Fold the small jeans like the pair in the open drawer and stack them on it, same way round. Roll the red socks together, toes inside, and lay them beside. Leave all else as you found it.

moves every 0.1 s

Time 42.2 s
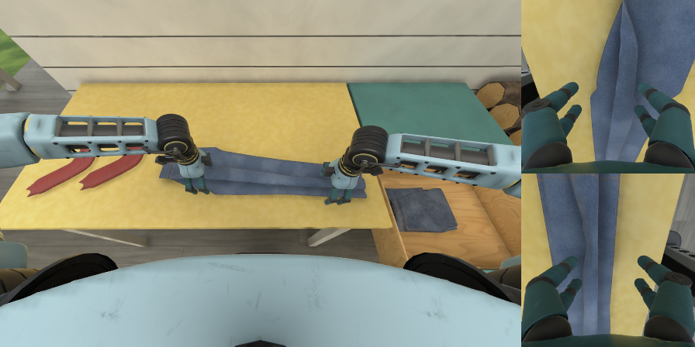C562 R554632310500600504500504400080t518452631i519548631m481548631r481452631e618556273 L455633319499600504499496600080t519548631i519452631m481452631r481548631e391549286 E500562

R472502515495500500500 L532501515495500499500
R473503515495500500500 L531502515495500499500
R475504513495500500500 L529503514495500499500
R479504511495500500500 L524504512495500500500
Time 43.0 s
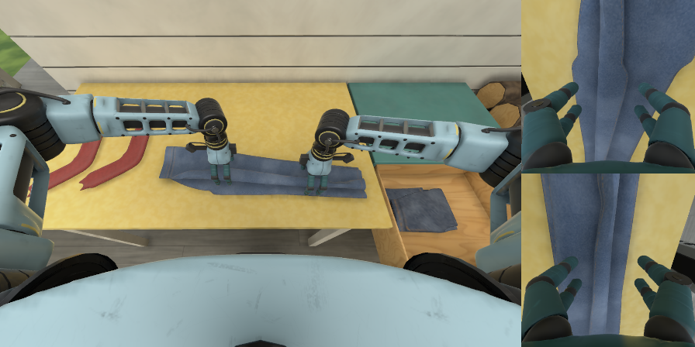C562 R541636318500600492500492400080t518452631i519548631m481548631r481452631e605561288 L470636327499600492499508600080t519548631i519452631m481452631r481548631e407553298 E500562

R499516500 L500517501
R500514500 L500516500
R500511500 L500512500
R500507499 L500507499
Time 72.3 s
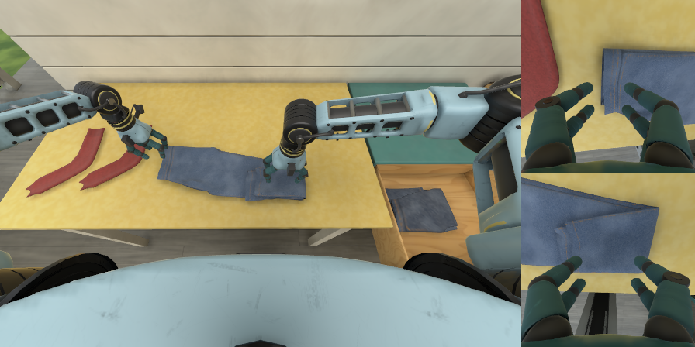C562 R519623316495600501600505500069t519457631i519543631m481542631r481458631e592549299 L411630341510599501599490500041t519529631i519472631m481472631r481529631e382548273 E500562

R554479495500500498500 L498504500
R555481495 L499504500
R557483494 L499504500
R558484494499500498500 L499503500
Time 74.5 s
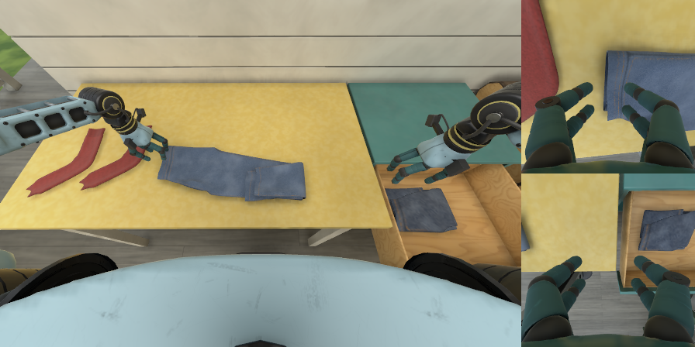C562 R598607308500600500600500500069t519457631i519543631m481542631r481458631e628549237 L409634342510600501600490500041t519529631i519472631m481472631r481529631e382550274 E500562

hold
hold
R499499499
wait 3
L502501499m500501500r500499500
L504504499t500495499i500507499m500508498r500492498
L507507499t500499500i500500501m500501500r500499500
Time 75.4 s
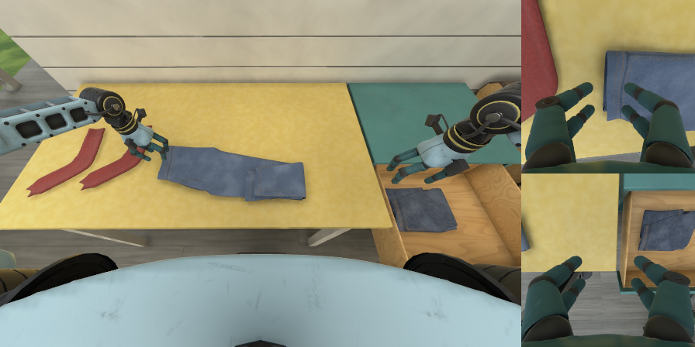C562 R598607308500600500600500500069t519457631i519543631m481542631r481458631e628549237 L410635342510600501600490500039t519528631i519473630m481473631r481527631e382550275 E500562

L508510499t500493499i500510498m500510498r500490498
L508511499t500501501i500498501m500497501r500502501e505501508
L506512500r500503501
L504512500m500495501
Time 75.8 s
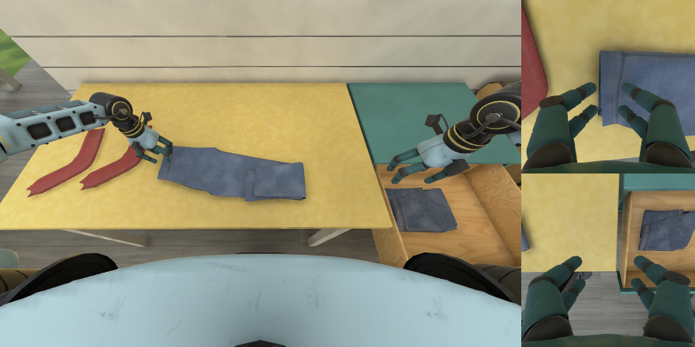C562 R598607308500600500600500500069t519457631i519543631m481542631r481458631e628549237 L412639342510600501600490500034t519526631i519475631m481475631r481525631e384550277 E500562

R499500499 L502513499t500501500
L501514499
L500514499
L499512499
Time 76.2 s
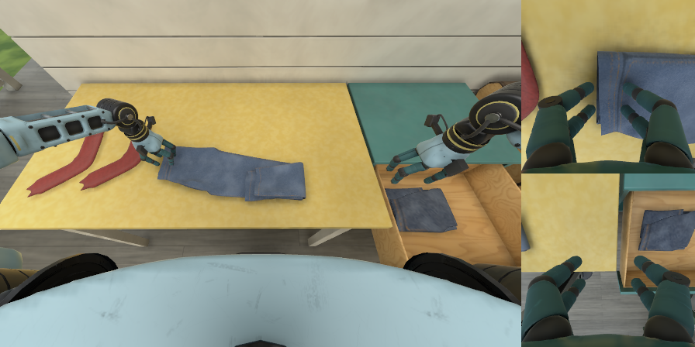C562 R598607308500600500600500500069t519457631i519543631m481542631r481458631e628549237 L413644342510600501600490500038t519527631i519473631m481473631r481527631e385552278 E500562

L500509499
hold
hold
hold
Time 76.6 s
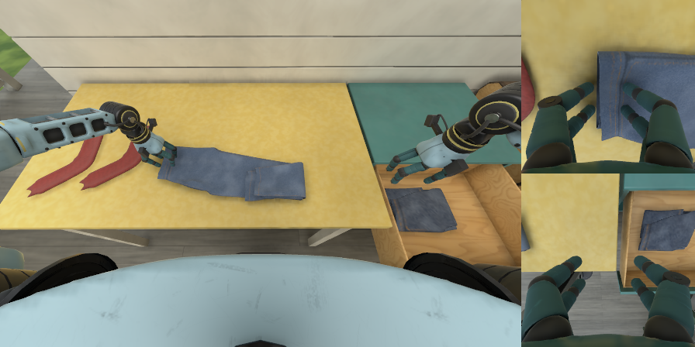C562 R598607308500600500600500500069t519457631i519543631m481542631r481458631e628549238 L412645343510600501600490500038t519527631i519473631m481473631r481527631e385553279 E500562

hold
Lt500495500i500505500m500505500r500495500
L500502499500500499500
Lt500495500i500505500r500495500
Lt500495500i500505500m500505500r500495500
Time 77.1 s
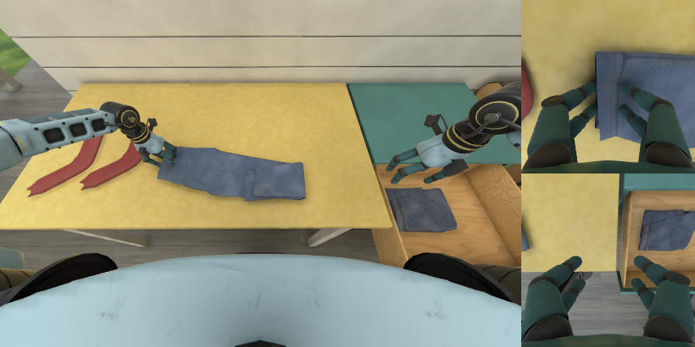C562 R598607308500600500600500500069t519457631i519543631m481542631r481458631e627549238 L413645343510599501599490500030t519524631i519477631m481477631r481523631e385553279 E500562

L498502499500500499500t500495500i500505500m500505500r500495500
Lt500495500i500506500r500495500
L498502499500500499500t500494500i500506500m500505500r500495500
L498502499500500499500t500499500i500506500m500505500r500494500
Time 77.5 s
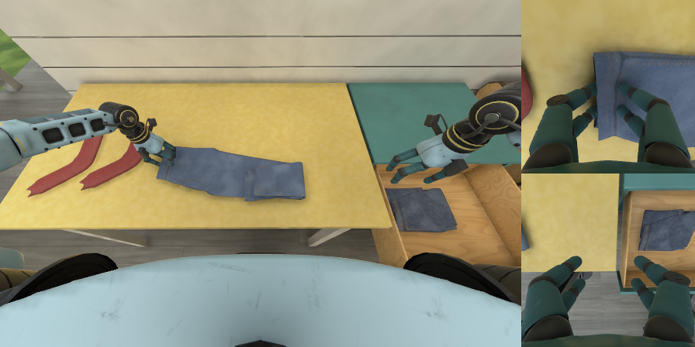C562 R598607308500600500600500500069t519457631i519543631m481542631r481458631e627549238 L413645343512599501599488500021t519520632i519483632m481481631r481520632e385553279 E500562

Li500506500m500505500
L498502499500500499500i500506499m500506499r500494499
Lt500499499i500507499r500498499
L499502499500500499500i500507499m500506499
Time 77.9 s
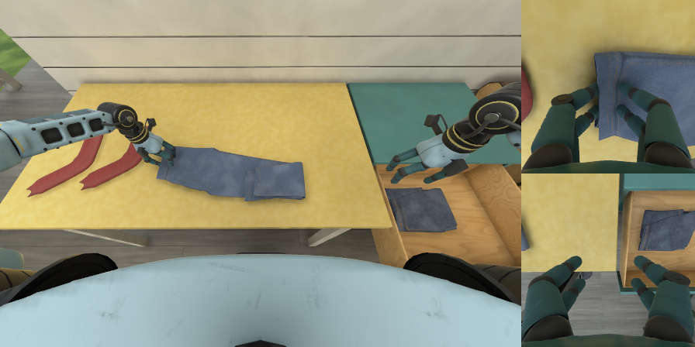C562 R598607308500600500600500500069t519457631i519543631m481542631r481458631e628549238 L413645343513599501599487500017t519522631i519488632m481484631r481520632e385553279 E500562

Lm500506500
L499502499500500499500t500499500i500506499r500498499
Li500506500m500506500
L500502498500500499500i500506499m500507499
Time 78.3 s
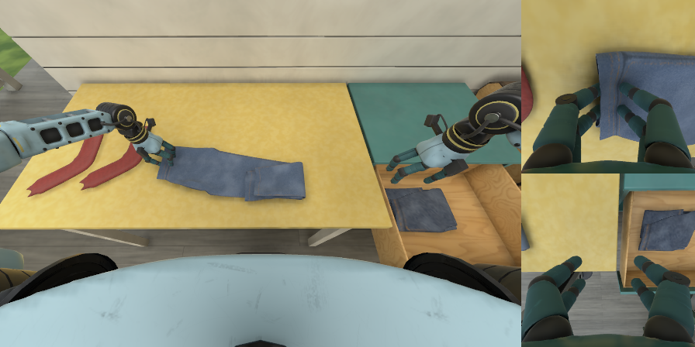C562 R598607308500600500600500500069t519457631i519543631m481542631r481458631e628549238 L412645343515599501599485500015t519523632i519491632m481488632r481521632e385554278 E500562

L500502498i500507499m500507499r500498499
Li500508499m500507500
Lr500499500
Lm500507499
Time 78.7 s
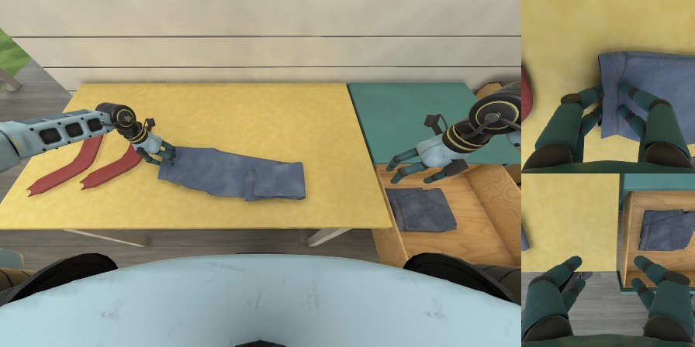C562 R598607308500600500600500500069t519457631i519543631m481542631r481458631e628549238 L412645343515599501599485500011t519523632i519495633m481492632r481522632e385554278 E500562

L500502499m500508499
Lt500492498i500513494m500512495r500489497
Lt500480493i500528482m500527483r500471488
Lt500471485i500539467m500538468r500458475
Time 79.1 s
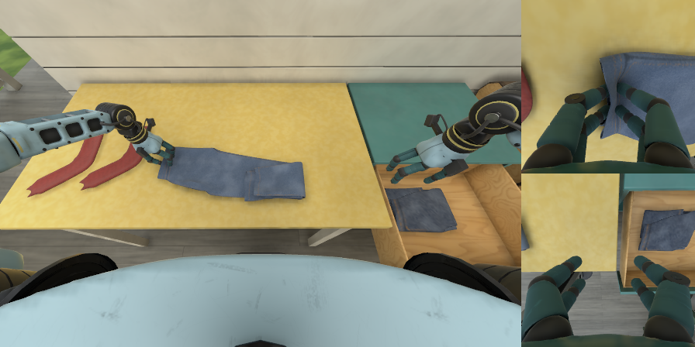C562 R598607308500600500600500500069t519457631i519543631m481542631r481458631e628549238 L412645343515599501599485500000t519518630i519503630m481500630r481518630e385554278 E500562

Lt500472485i500536466m500537467r500459473
Li500535467m500535469
hold
hold
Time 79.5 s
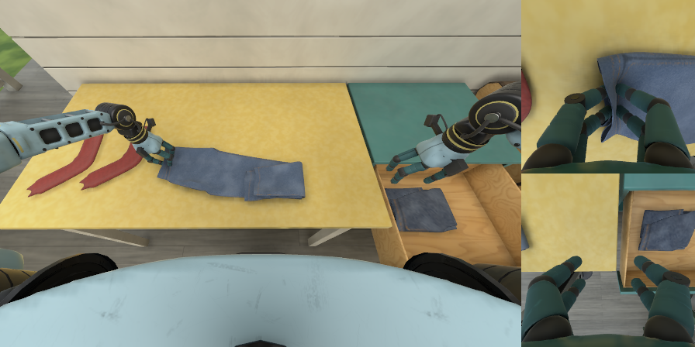C562 R598607308500600500600500500069t519457631i519543631m481542631r481458631e628549238 L413645343516599501599484500000t518516629i519503629m481501629r481517630e385554278 E500562

hold
hold
hold
hold
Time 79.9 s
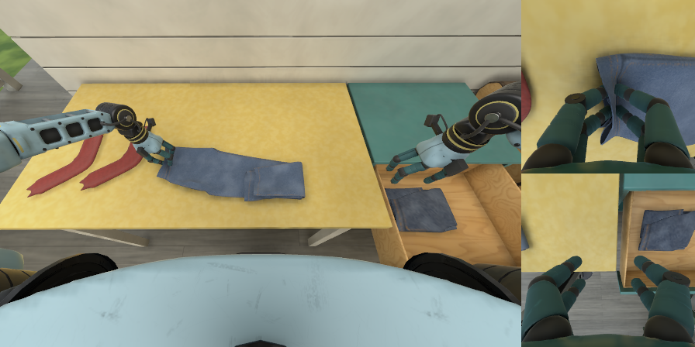C562 R598607308500600500600500500069t519457631i519543631m481542631r481458631e627549238 L413645343516599501599484500000t518513628i519501631m481501629r481517630e385554278 E500562

L498502497499500500500t501477488
Li500537465
hold
hold
L499498498500500499500
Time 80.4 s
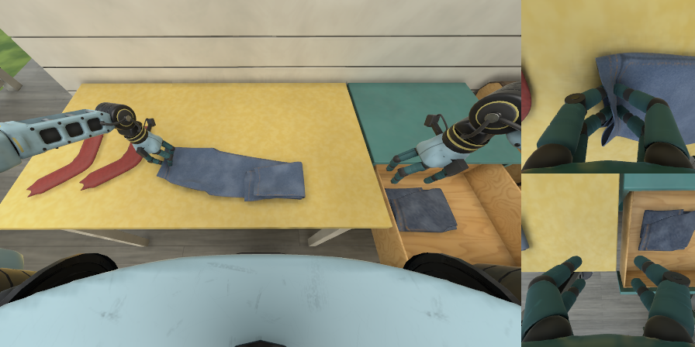C562 R598607308500600500600500500069t519457631i519543631m481542631r481458631e628549238 L413645343516599501599484500000t518513628i519501631m481502628r481518630e385554278 E500562

L499494498500500497500
L500488499500500495500
L501482499500500493500
L503476499500500491500
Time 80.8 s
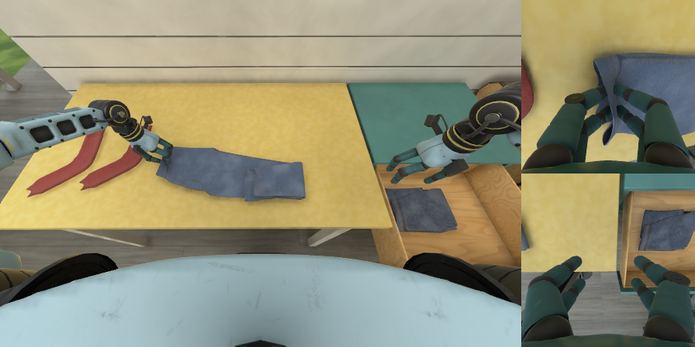C562 R598607308500600500600500500069t519457631i519543631m481542631r481458631e628549237 L413641342521598501598479500000t518513628i519501631m481502628r481517630e384553276 E500562

L505471499500500489500t500478489
L507468500500500491500
L510468500500500493500
L513468500
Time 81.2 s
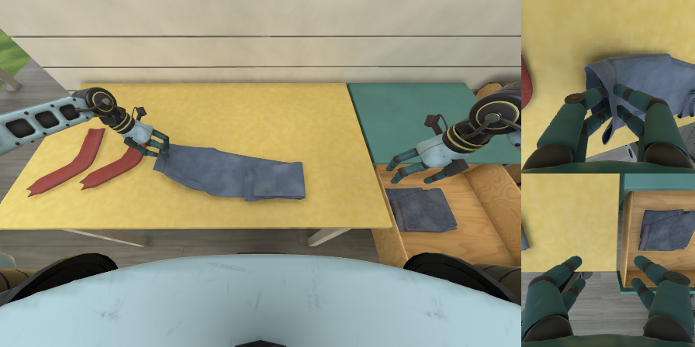C562 R598607308500600500600500500069t519457631i519543631m481542631r481458631e628549238 L416631343531595501595469500000t518513628i519501631m481502628r481518630e382551273 E500562

L516468500500500497500
L518468500
L520469500500500498500
Re501500501 L522471500e502490504
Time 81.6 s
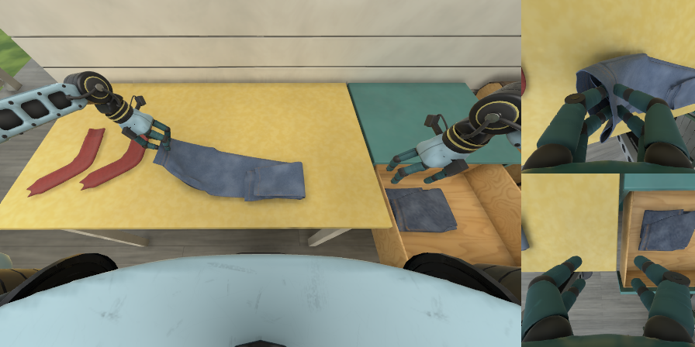C562 R598607308500600500600500500069t519457631i519543631m481542631r481458631e628549238 L422621343532595501595468500000t518513628i519501631m481502628r481518631e381549272 E500562

L523473500m500532471e504489507
L524475499500501502500
L525477499500501505500
L527477499500500508500
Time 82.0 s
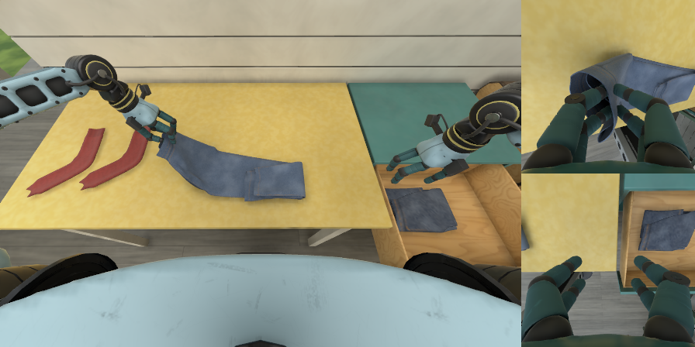C562 R598607308500600500600500500069t519457631i519543631m481542631r481458631e628549237 L430612343529596501596471500000t518513628i519501631m481502628r481518631e382545274 E500562

L529479499499500508500
L530480499500500509500
L530482499500500508500
L528485499500500507500
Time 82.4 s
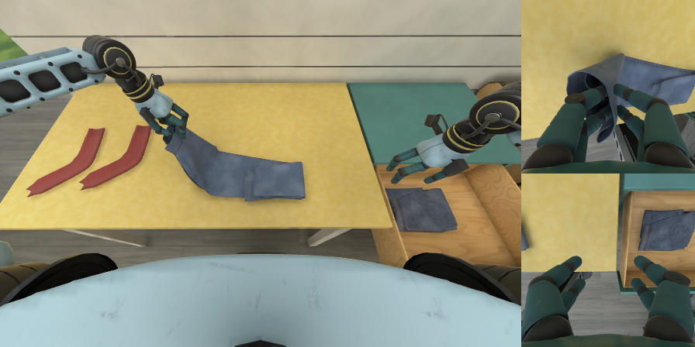C562 R598607308500600500600500500069t519457631i519543631m481542631r481458631e628549237 L440606343520598501598480500000t518513628i519501631m481502628r481518630e386541279 E500562

L524488499500500506500
L519491498500500505500
L513493498
L508496499
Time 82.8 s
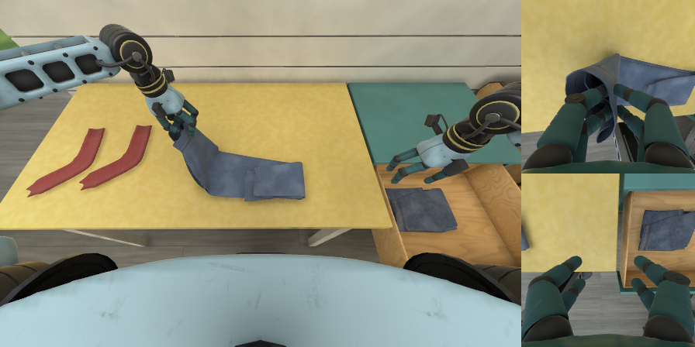C562 R598607308500600500600500500069t519457631i519543631m481542631r481458631e628549237 L446603343514599501599486500000t518513628i519501631m481502628r481518630e389539283 E500562

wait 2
L499499499
hold
L499499498500500501500
hold
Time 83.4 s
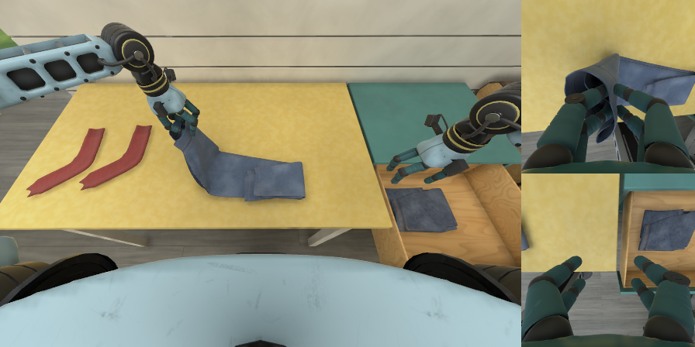C562 R598607308500600500600500500069t519457631i519543631m481542631r481458631e628549237 L447603343514599501599486500000t518513628i519501631m481502628r481518630e390538284 E500562

hold
hold
hold
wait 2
B500497500
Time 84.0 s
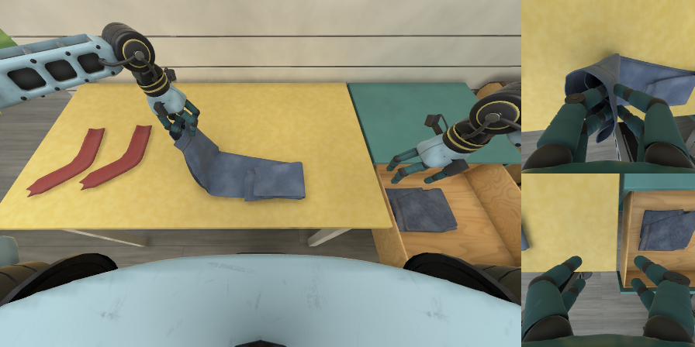C562 R598607308500600500600500500069t519457631i519543631m481542631r481458631e628549237 L447603343513599501599487500000t518513628i519501631m481502628r481518630e390538284 E500562

B499488500
B497474500
B496461500
B495452500
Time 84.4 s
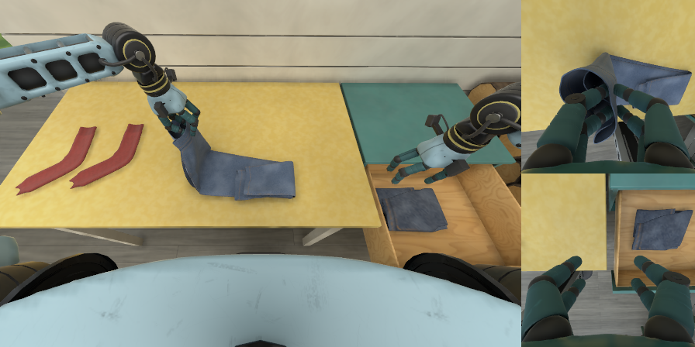C562 R599607308501600500600499500069t519457631i519543631m481542631r481458631e627549237 L447603343514599501599486500000t518513628i519501631m481502628r481518630e389538284 E500562

L505498499 B494445500
B494442500
B494443500
B494448500
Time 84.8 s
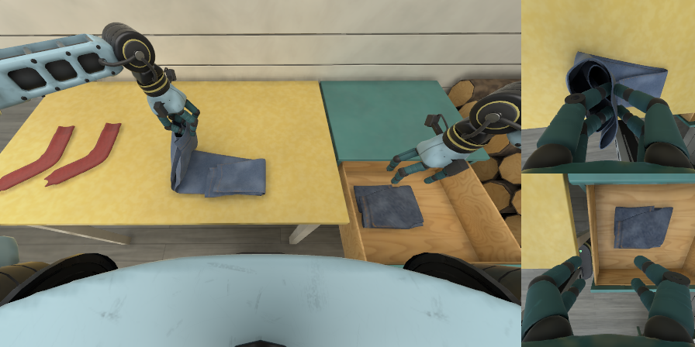C562 R598607308500600500600500500069t519457631i519543631m481542631r481458631e624549238 L446603343513599501599487500000t518513628i519501631m481502628r481518630e387538285 E500562

B495455500
B497466500
B498479500
hold
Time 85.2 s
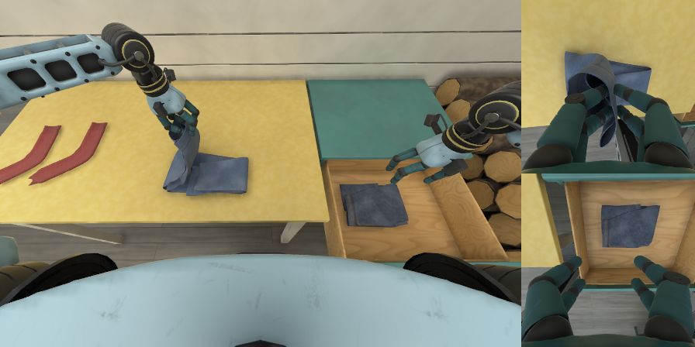C562 R597607308500600500600500500069t519457631i519543631m481542631r481458631e625549238 L445603343513599501599487500000t518513628i519501631m481502628r481518630e388538284 E500562

hold
hold
hold
L503498499500500500500
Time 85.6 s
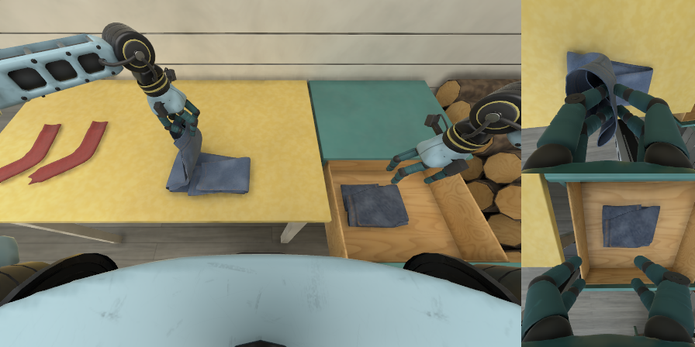C562 R598607308500600500600500500069t519457631i519543631m481542631r481458631e628549237 L447603343513599501599487500000t518513628i519501631m481502628r481518630e391538284 E500562

hold
hold
hold
hold
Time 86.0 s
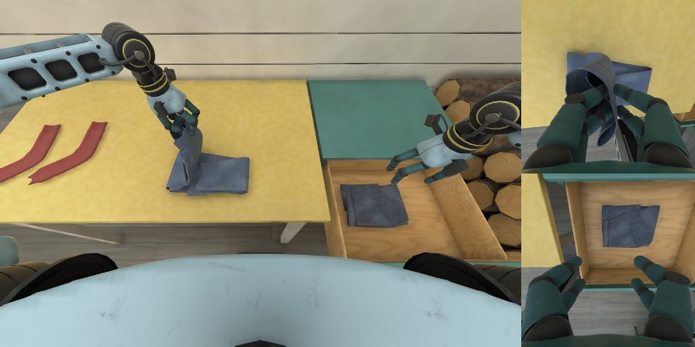C562 R598607308500600500600500500069t519457631i519543631m481542631r481458631e628549237 L447603343514599501599486500000t518513628i519501631m481502628r481518630e390538284 E500562

hold
hold
hold
hold
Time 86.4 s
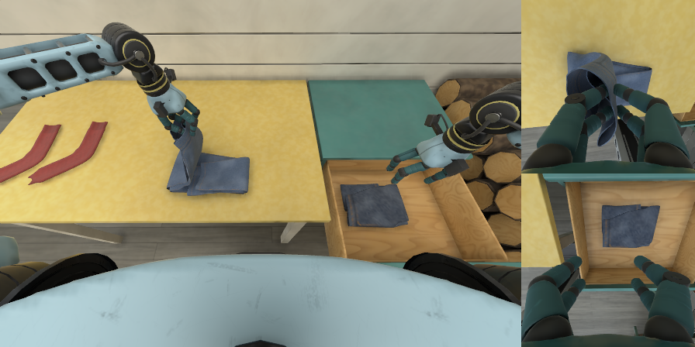C562 R598607308500600500600500500069t519457631i519543631m481542631r481458631e628549237 L447603343514599501599486500000t518513628i519501631m481502628r481518630e390538284 E500562

hold
hold
L502500499500500501500
L505501499500500503500
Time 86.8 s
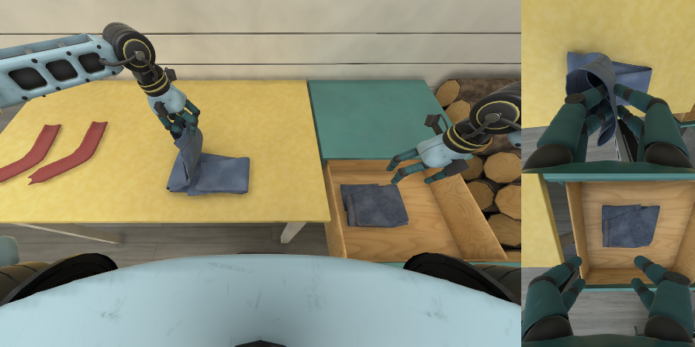C562 R598607308500600500600500500069t519457631i519543631m481542631r481458631e628549237 L447603343513599501599487500000t518513628i519501631m481502628r481518630e390538284 E500562

L509503499500500506500
L512504499500500509500
L516507499500500511500
L519509499500500513500
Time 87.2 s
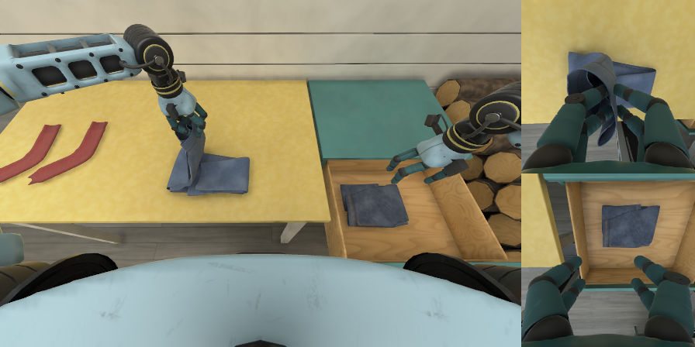C562 R598607308500600500600500500069t519457631i519543631m481542631r481458631e628549237 L451605343503600500600497500000t518513628i519501631m481502628r481518630e395537289 E500562

L521511499500500514500
L522512499500500514500
L522513498500500514500
L522513498500500514500
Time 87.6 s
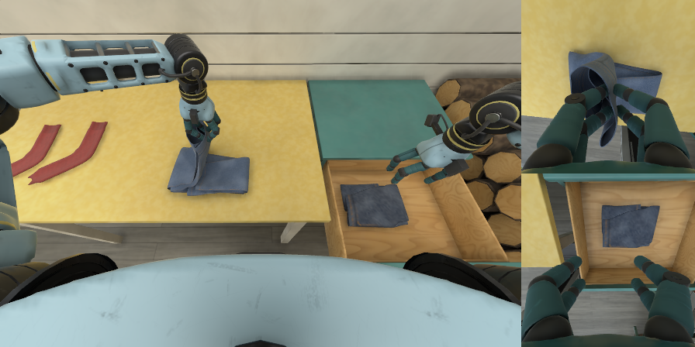C562 R598607308500600500600500500069t519457631i519543631m481542631r481458631e628549237 L458609343486599500599514500000t518513628i519501631m481502628r481518630e405536296 E500562

L522515498500500514500
L522516498500500514500
L523517498501500514500
L523518498501500513500
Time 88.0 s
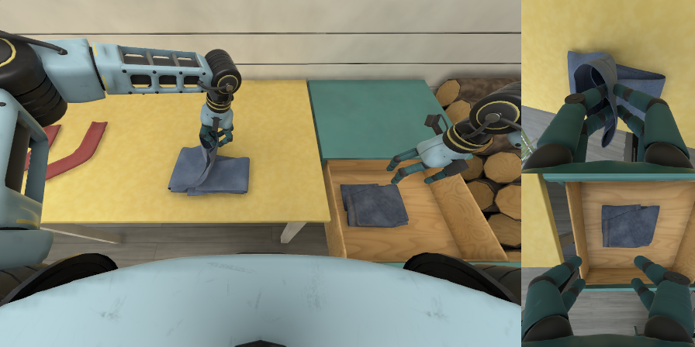C562 R598607308500600500600500500069t519457631i519543631m481542631r481458631e628549237 L465615343470595500595530500000t518513628i519501631m481502628r481518630e419538303 E500562

L523520498501500513500
L522520498500500513500
L520520498500500512500
L518518498501500510500
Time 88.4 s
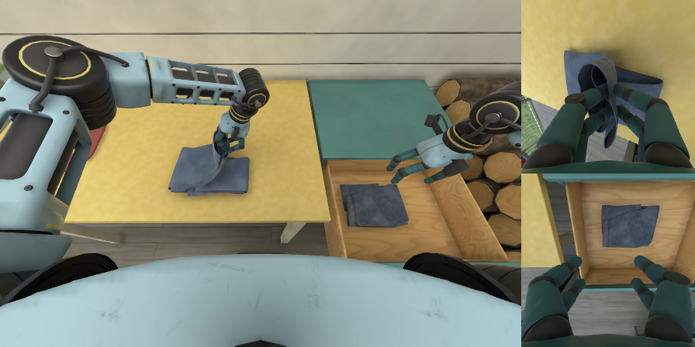C562 R598607308500600500600500500069t519457631i519543631m481542631r481458631e627549237 L472622343456590499590544500000t518512628i519501631m481502628r481518631e433542307 E500562

L514515498501500508500
L510511498501500505500
hold
L502502499500501501500
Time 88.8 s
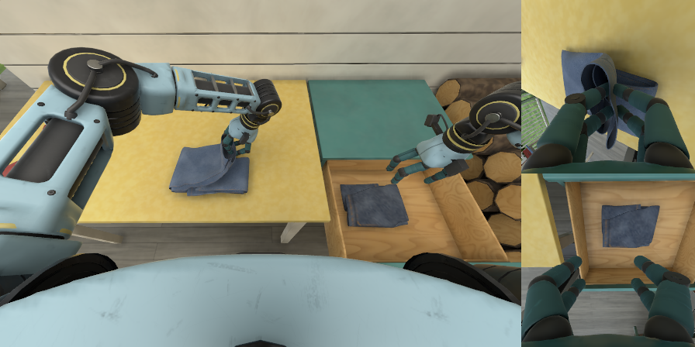C562 R598607308500600500600500500069t519457631i519543631m481542631r481458631e627549237 L475625343450587500587550501000t518513628i519501631m481502628r481518631e442546307 E500562

L500500499
hold
hold
L501501499501500501500
L502503499501500502500
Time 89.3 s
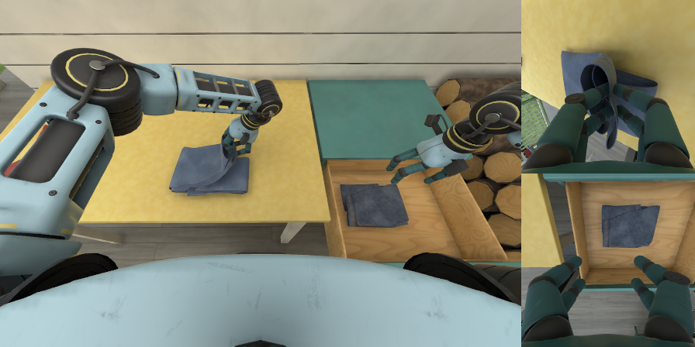C562 R598607308500600500600500500069t519457631i519543631m481542631r481458631e627549237 L476626343450587500587550500000t518512628i519501631m481502628r481518631e442546307 E500562

L504506499500500504500
L506508498500500506500
L508510498500500507500
L509511498500500507500
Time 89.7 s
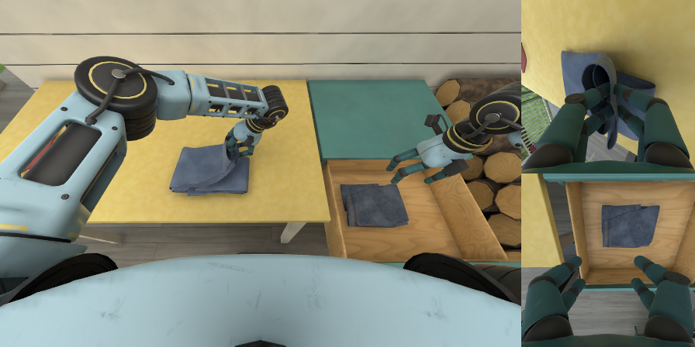C562 R598607308500600500600500500069t519457631i519543631m481542631r481458631e627549237 L477628343446584500584554500000t518513628i519501631m481502628r481518631e448549307 E500562

L509512499500500507500
L508513498500500507500
L507513498501500508500
L508512498501500507500
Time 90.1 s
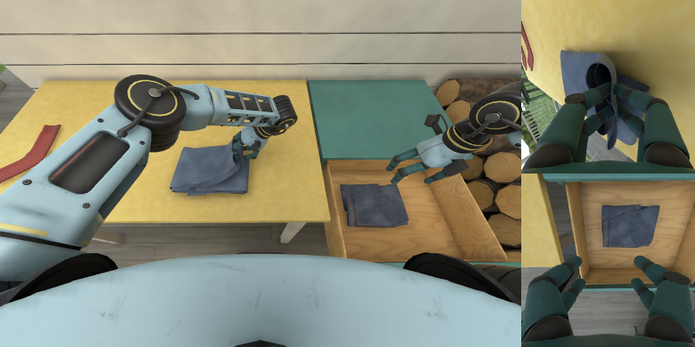C562 R598607308500600500600500500069t519457631i519543631m481542631r481458631e627549237 L480633342438578499578562500000t518513628i519501631m481502628r481518631e457555305 E500562

L507510498501500506500
L505508498500500504500
hold
hold
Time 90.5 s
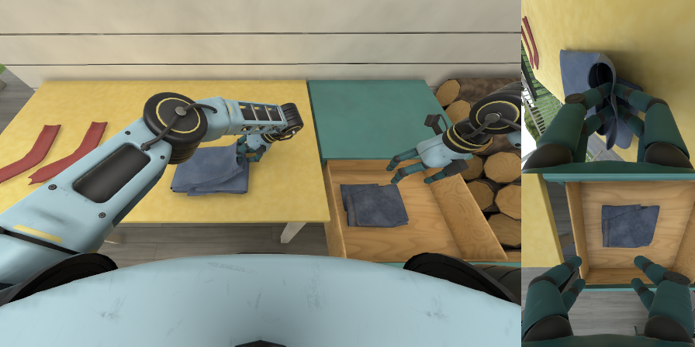C562 R597607308500600500600500500069t519457631i519543631m481542631r481458631e627549237 L482636342433575499575567500000t518513628i519501631m481502628r481518631e463560302 E500562

hold
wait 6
L498500499t500480490i500533470m500529475r500462476
Lt500490497i500515487m500511490r500476489
Lt500502502i500489498m500488501r500494498
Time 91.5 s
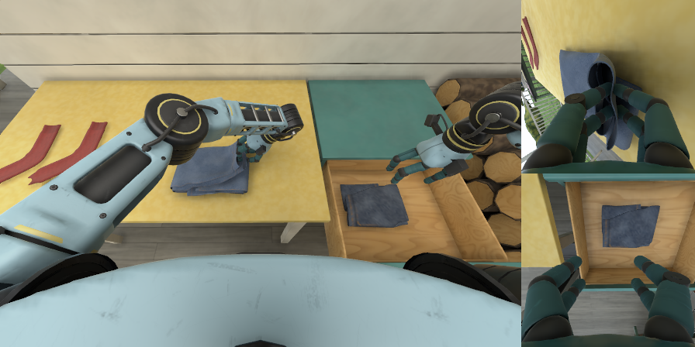C562 R597607308500600500600500500069t519457631i519543631m481542631r481458631e627549237 L482636342433575499575567500000t518512628i519500631m481501628r481518631e463560302 E500562

L499499499t500507504i500480501m500479503r500502501
Lt501509504i500481500m500479503r500504501
Li500486501
Lt500502500i500495500m500495500
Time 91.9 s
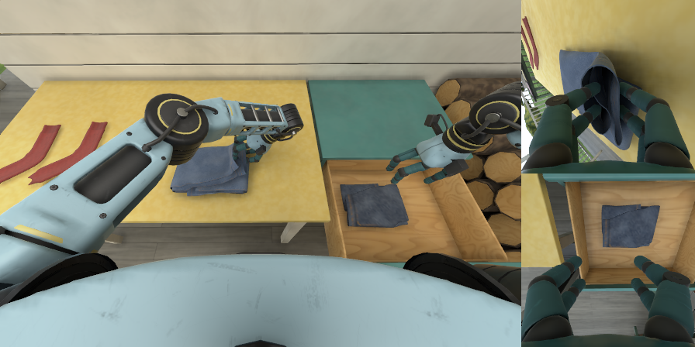C562 R597607308500600500600500500069t519457631i519543631m481542631r481458631e627549237 L482636342433575499575567500023t519520632i519481631m481480631r481519631e463560302 E500562

hold
Li500501500
Lm500501500
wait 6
L501499499
L503499499500500499500
L507498498500500497500
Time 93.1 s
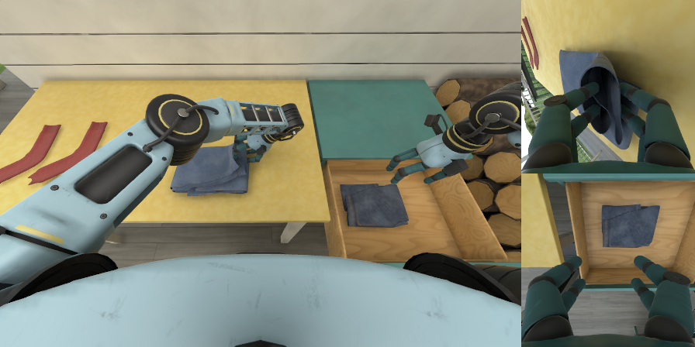C562 R597607308500600500600500500069t519457631i519543631m481542631r481458631e627549237 L483636342433575499575567500023t518520631i519480631m481480631r481520631e464560302 E500562

L510498498501500496500
L513498499501500495500
L514498499500500494500
L514497499500500493500
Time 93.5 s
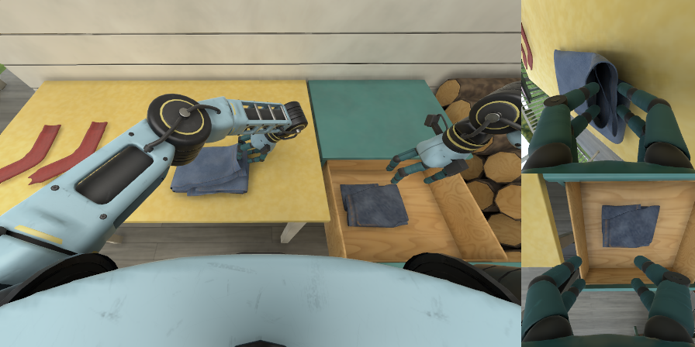C562 R597607308500600500600500500069t519457631i519543631m481542631r481458631e627549237 L487636342437578500578563501023t518520631i519480631m481480631r481520631e465560302 E500562

L513497499500500493500
L512497499500500493500
L511497499500500492500
L510497498500500492500
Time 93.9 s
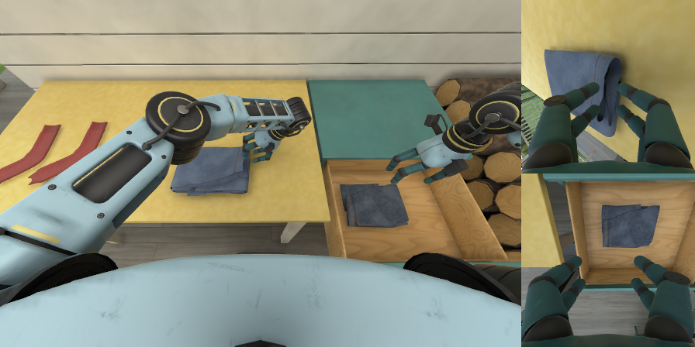C562 R597607308500600500600500500069t519457631i519543631m481542631r481458631e627549237 L491635342443582499582557500023t518520631i519480631m481480631r481520631e465559302 E500562

L509498498500500492500
L509498498500500492500
L508498499500500492500
L507498498500500492500
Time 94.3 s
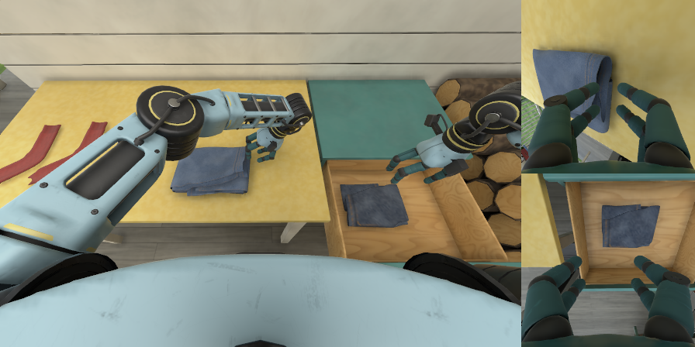C562 R597607308500600500600500500069t519457631i519543631m481542631r481458631e627549237 L495635342452588500588548500023t518520631i519480631m481480631r481520631e463557303 E500562

L506498498500500492500
L505498498500500492500
L504498498500500493500
L502498499500500495500
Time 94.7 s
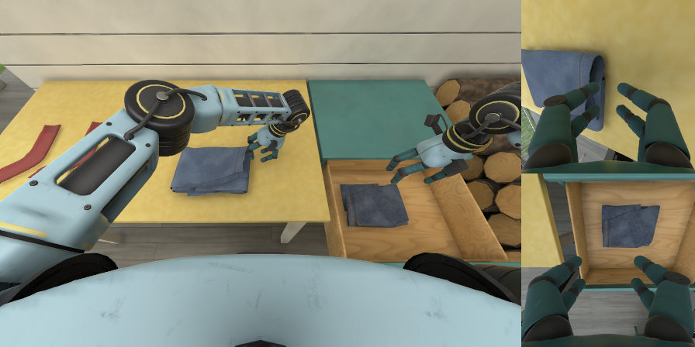C562 R597607308500600500600500500069t519457631i519543631m481542631r481458631e627549237 L498634342460591500591540500023t518520631i519480631m481480631r481520631e459555304 E500562

L501498499500500496500
hold
L499499499
hold
